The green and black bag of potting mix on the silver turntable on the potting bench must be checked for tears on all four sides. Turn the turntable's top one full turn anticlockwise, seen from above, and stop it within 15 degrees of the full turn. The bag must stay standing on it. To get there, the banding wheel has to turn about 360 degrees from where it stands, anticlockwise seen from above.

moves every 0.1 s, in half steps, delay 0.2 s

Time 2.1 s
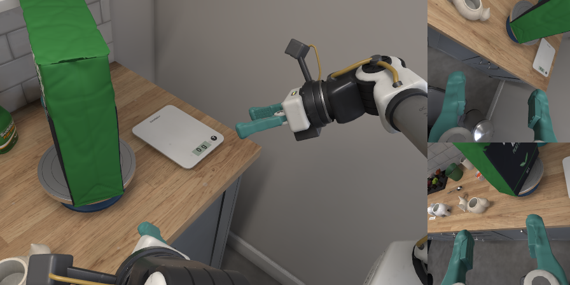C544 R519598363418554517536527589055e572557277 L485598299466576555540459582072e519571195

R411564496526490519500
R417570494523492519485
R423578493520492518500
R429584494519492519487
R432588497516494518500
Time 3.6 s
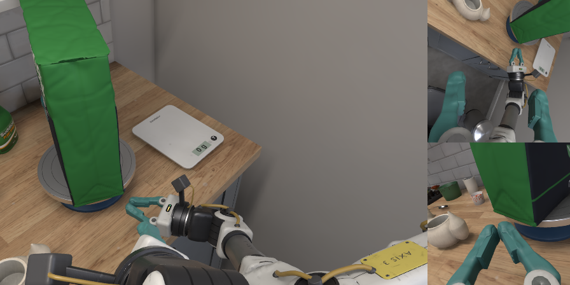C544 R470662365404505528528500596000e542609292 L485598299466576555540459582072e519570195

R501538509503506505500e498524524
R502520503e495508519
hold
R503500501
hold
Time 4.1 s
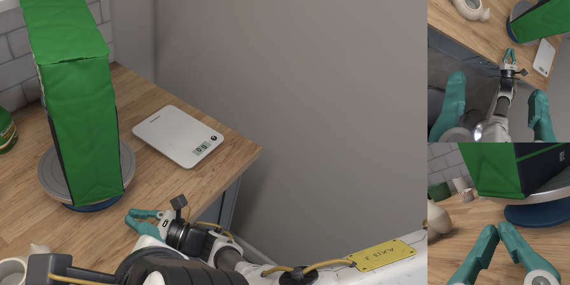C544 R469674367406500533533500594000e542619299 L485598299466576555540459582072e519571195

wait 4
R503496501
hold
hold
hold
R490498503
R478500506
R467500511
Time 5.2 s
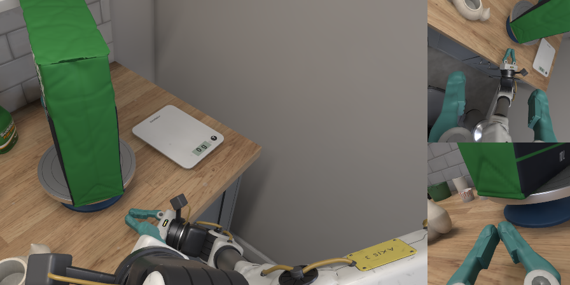C544 R469673367406500533533500594000e542618299 L485598299466576555540459582072e519571195

R461502512
R458500516
R457500517
R461498521
R469498526
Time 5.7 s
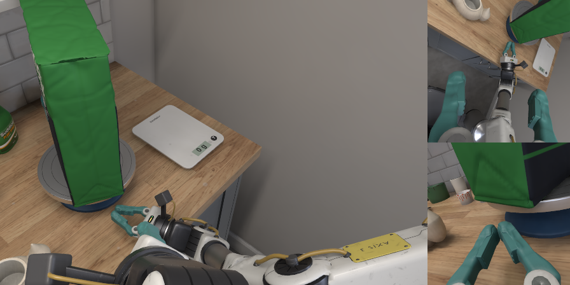C544 R460674370406500533533500594000e541620305 L485598299466576555540459582072e519571195

R490498522
R510498517
R523498526
R532498534
R539498544
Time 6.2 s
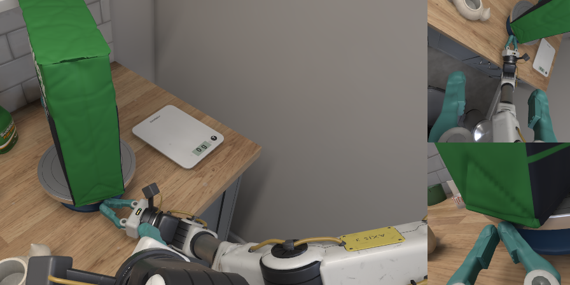C544 R455674374405500533533500595000e540622312 L485598299466576555540459582072e519571195

R542498554
R538498563
R536498571
R529498574
R523498577
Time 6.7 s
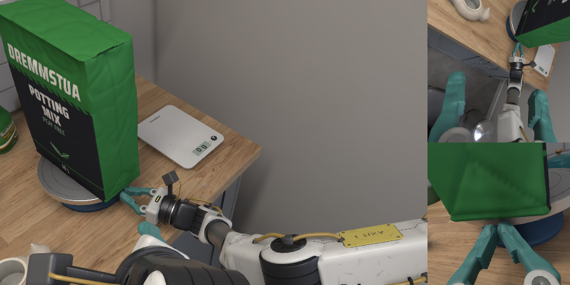C544 R465674385406500533533500594000e540623315 L485598299466576555540459582072e518571195

R512498574
R503498571
R494498560
R490500548
R489498532
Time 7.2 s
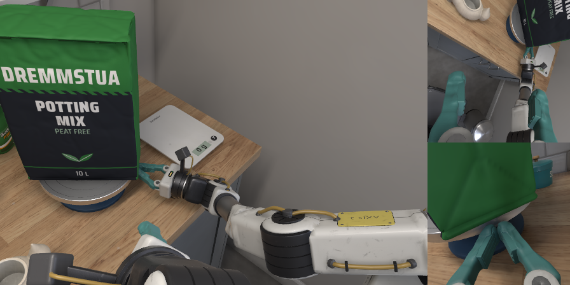C544 R469674403405500533533500595000e542626329 L485598299466576555540459582072e519571195

R493498519
R502498511
R514498508
R532498502
R544496492
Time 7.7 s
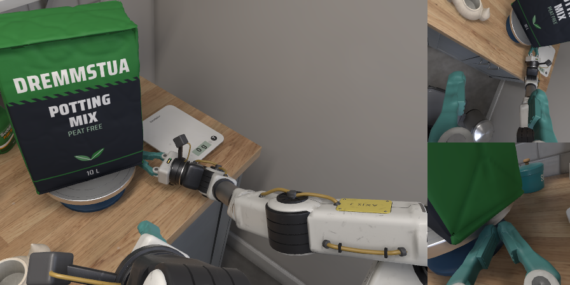C544 R467674412405500533533500595000e545628338 L485598300466576555540459582072e519571195

R547496466
R543498439
R527498409
R508498390
R485498383
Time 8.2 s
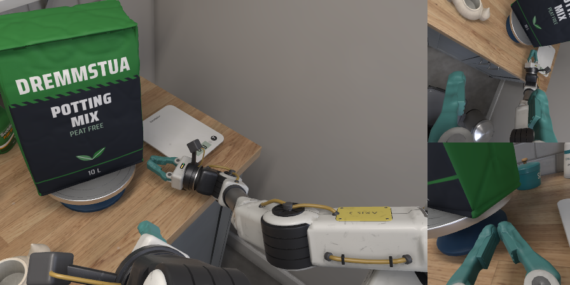C544 R476674406406501533533500594000e542626329 L485598300466576555540459582072e519571195

R465498385
R447498397
R435498413
R426498440
R424498467
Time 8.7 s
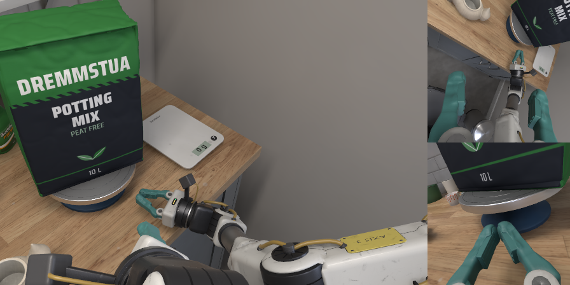C544 R471674379406500533533500594000e540621308 L485598299466576555540459582072e519571195

R439498500
R460498522
R488498526
R510498520
R524498528
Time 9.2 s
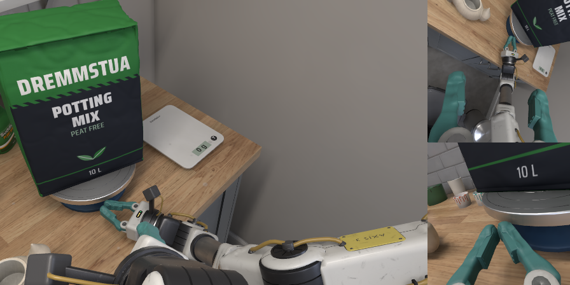C544 R454674373406500533533500594000e540621311 L485598299466576555540459582072e519571195

R533498536
R542498547
R543500556
R541500564
R536500571
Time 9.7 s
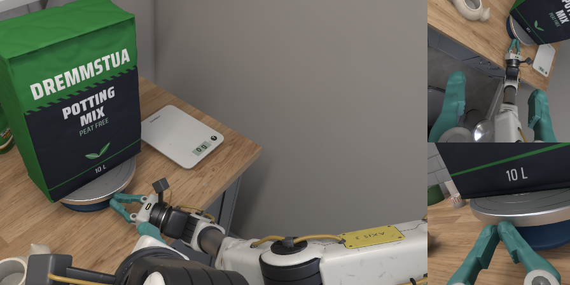C544 R460674378406500533533500594000e540621312 L485598299466576555540459582072e518571195

R531498577
R523498577
R515498575
R505498570
R497498560
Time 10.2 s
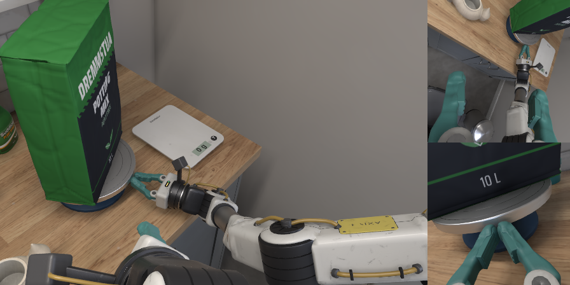C544 R468674396406500533533500594000e541624323 L485598299466576555540459582072e519571195

R491498550
R489498532
R490498518
R491498505
R495498499
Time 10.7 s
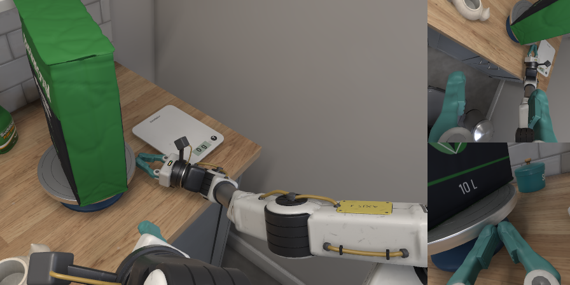C544 R468674410406500533533500594000e545627337 L485598300466576555540459582072e519571195

hold
hold
R502498503
R512498509
R530498507
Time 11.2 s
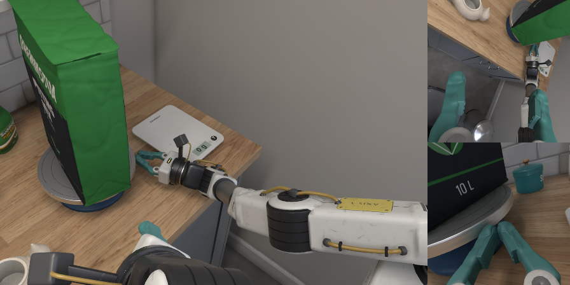C544 R467674412406500533533500594000e545628338 L485598300466576555540459582072e519571195

R546498495
R549498465
R545498435
R529496410
R510498393
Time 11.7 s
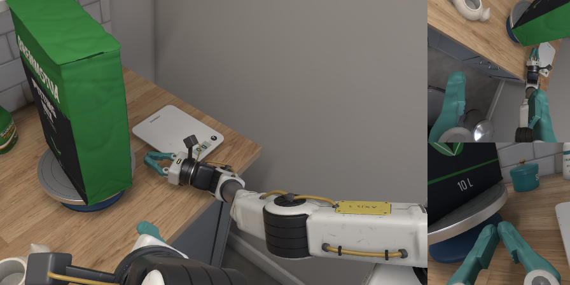C544 R474674410406500533533500594000e544627334 L485598300466576555540459582072e519571195

R487498386
R469500388
R450498399
R437498412
R430498439
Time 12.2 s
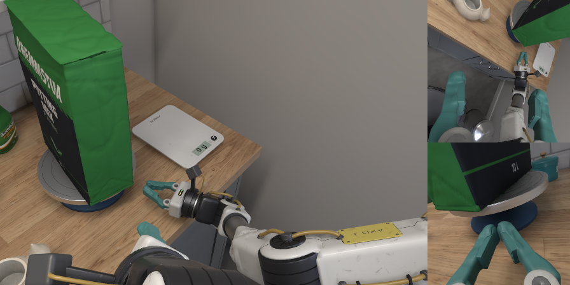C544 R475674386406500533533500594000e540621312 L485598299466576555540459582072e519571195

R428498466
R441498499
R460498519
R486498523
R507498519
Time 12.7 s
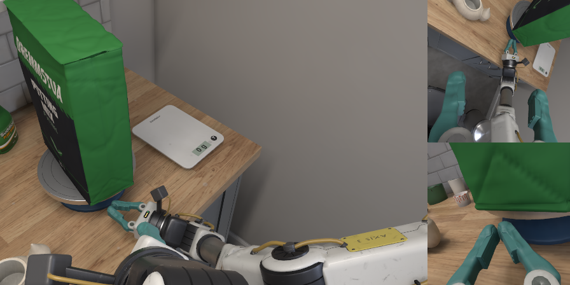C544 R458674373406500533533500594000e540620310 L485598299466576555540459582072e519571195

R523498526
R531498532
R538498543
R540498551
R539500560
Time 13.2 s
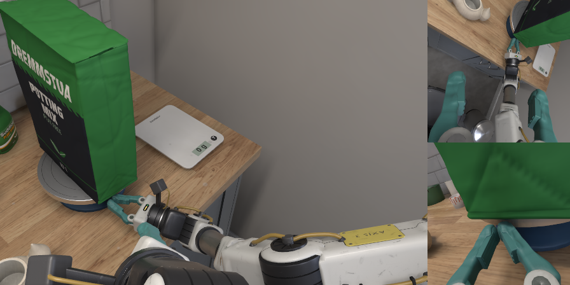C544 R459674377406500533533500594000e540621313 L485598299466576555540459582072e518571195

R536500567
R529500571
R525498572
R514498569
R506498564
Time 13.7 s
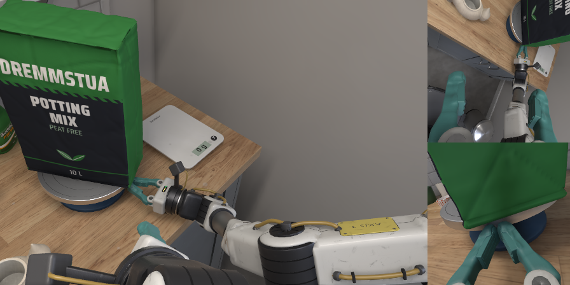C544 R467674392406500533533500594000e540623320 L485598299466576555540459582072e519571195

R498498558
R493498546
R491498531
R492498517
R494498506
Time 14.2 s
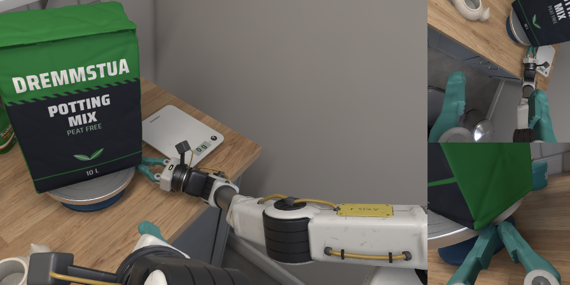C544 R468674408406500533533500594000e543626334 L485598300466576555540459582072e519571195

hold
hold
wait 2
R504498502
R512498509
R530498507
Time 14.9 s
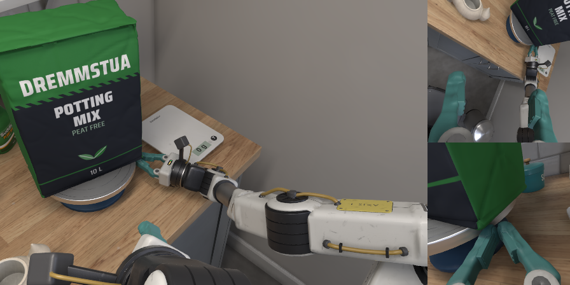C544 R468674410406500533533500594000e545627337 L485598300466576555540459582072e519571195

R545498494
R547496466
R541496440
R525498414
R507498400
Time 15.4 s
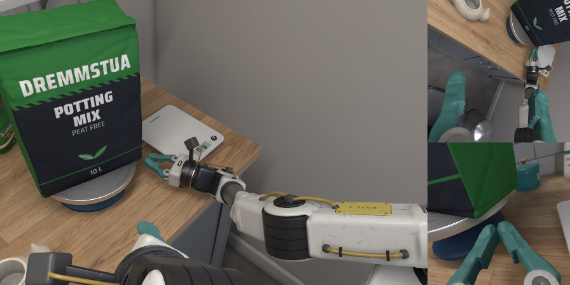C544 R475674409406500533533500594000e543626333 L485598300466576555540459582072e519571195

R488498395
R471498398
R457500407
R446500418
R437498442
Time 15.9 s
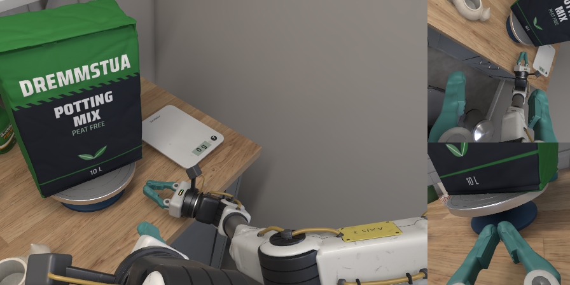C544 R475674386406500533533500594000e540621313 L485598299466576555540459582072e519571195

R435498469
R443498499
R459498518
R484498524
R504498518
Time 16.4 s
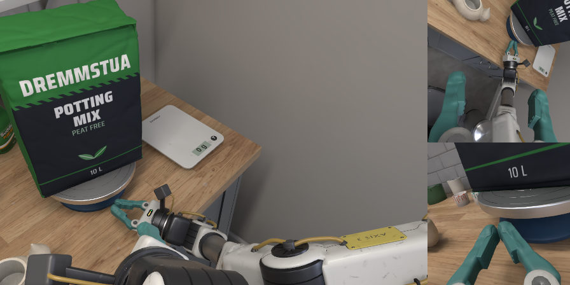C544 R459674374406500533533500594000e540619310 L485598299466576555540459582072e519571195

R520498525
R526498531
R532498541
R535498549
R534498559
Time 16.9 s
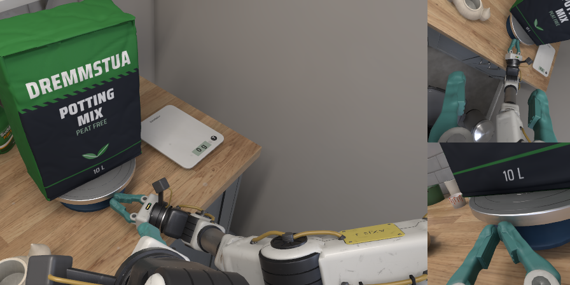C544 R460674378406500533533500594000e540620313 L485598299466576555540459582072e518571195

R528498562
R525498564
R521498565
R515500563
R508500559
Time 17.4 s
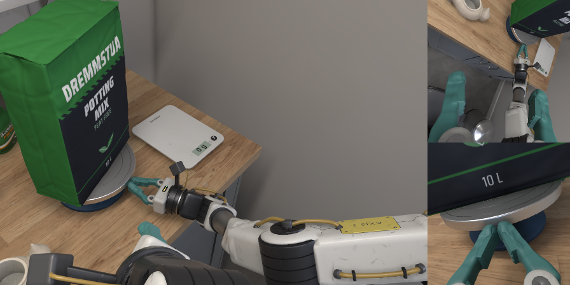C544 R467674392406500533533500594000e540622321 L485598299466576555540459582072e519571195

R501498551
R497498542
R494498529
R494498518
R497498507
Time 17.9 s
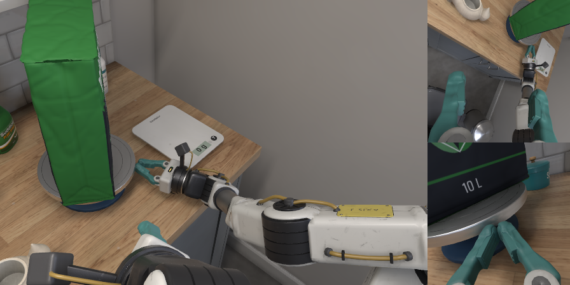C544 R468674406405500533533500595000e543625333 L485598300466576555540459582072e519571195

hold
hold
R499498498
R502498499
R503498501
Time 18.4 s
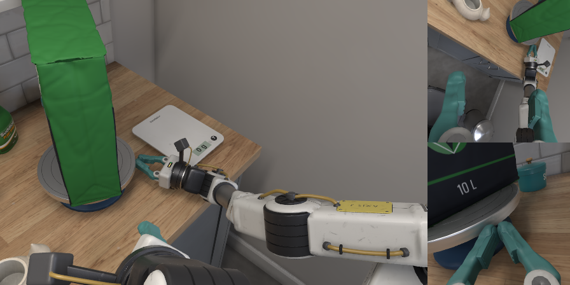C544 R468674408406500533533500594000e544626335 L485598299466576555540459582072e519571195

R505498501
R509498504
R516498504
R532498502
R546496498
R561496493
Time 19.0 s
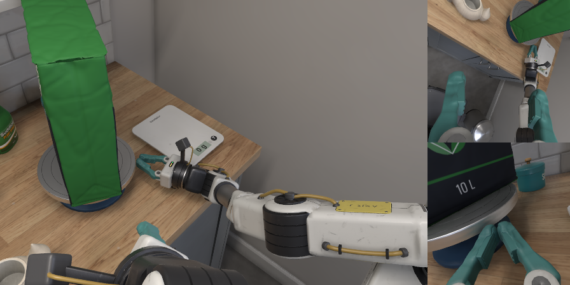C544 R469674409406500533533500594000e544626335 L485598299466576555540459582072e519571195

R572492487499500503529
R580486482e493498462
R584480477500500500540
R583474475500500500540
R579470476501500502540
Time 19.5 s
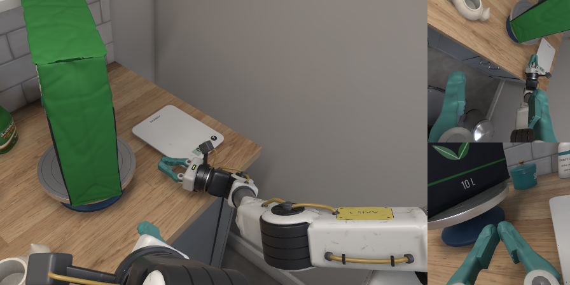C544 R484673407406500533533500594000e542625328 L485598299466576555540459582072e519571195

R566472478501498502533
R553476484
R538484489
R526488493
hold
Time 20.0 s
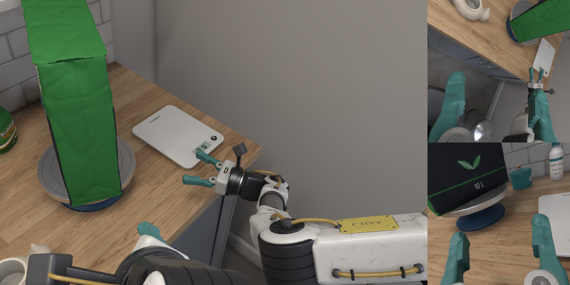C544 R502667401405500533533500595072e540622320 L485598299466576555540459582072e519571195

hold
hold
hold
hold
hold
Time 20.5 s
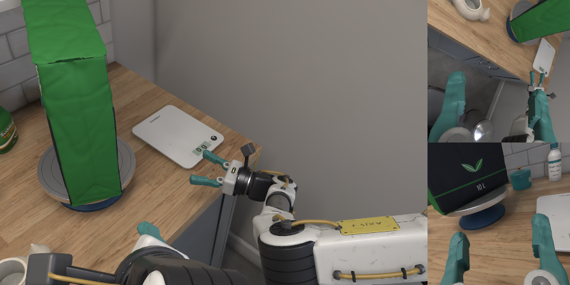C544 R505666400405500532532500595072e540622319 L485598299466576555540459582072e519571195

hold
hold
hold
hold
hold
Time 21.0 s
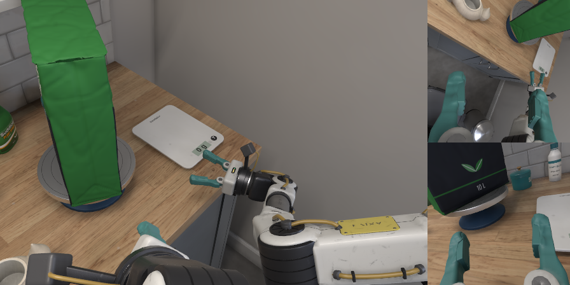C544 R505666400405500532532500595072e540622319 L485598299466576555540459582072e519571195

done
